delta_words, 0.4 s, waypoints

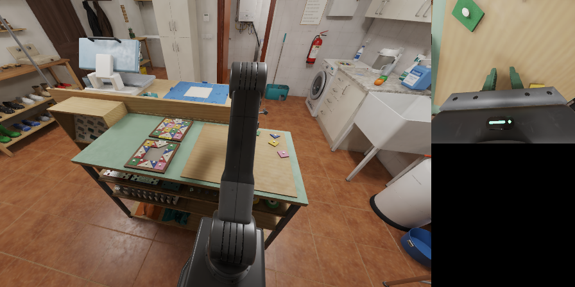R 196 584 729, -1 100 0, 38 0 -93, 28. Base. Head 11 42. Camera 666, 0 67 74, 100 0 0

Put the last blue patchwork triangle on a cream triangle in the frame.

R right 146 away 46 cw 3 tipright 1 B500500500
